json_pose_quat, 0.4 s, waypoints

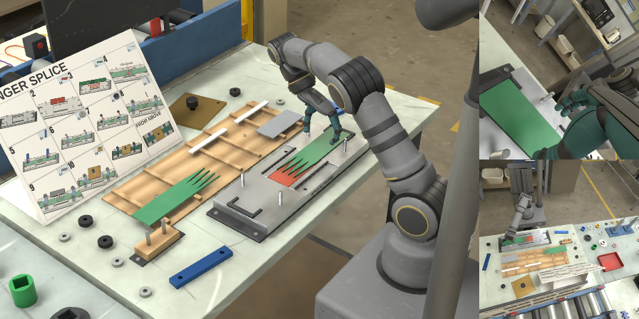R 399 -156 68, 1 6 -100, -100 -2 -1, 61, tips 13 2 104, 20 76 106, 6 76 105. Base. Camera -328 978 953, 53 -62 -58, -77 -64 -2
{"arm": {"position": [0.399, -0.156, 0.068], "rotation": [0.024, -0.714, 0.699, 0.019], "gripper": 0.061, "thumb": [0.013, 0.002, 0.104], "index": [0.020, 0.076, 0.106], "middle": [0.006, 0.076, 0.105]}, "base": [0.000, 0.000, 0.000]}

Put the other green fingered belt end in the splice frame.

{"arm": {"position": [0.399, -0.156, 0.090], "rotation": [0.023, -0.714, 0.699, 0.020], "thumb": [0.013, 0.003, 0.104]}}
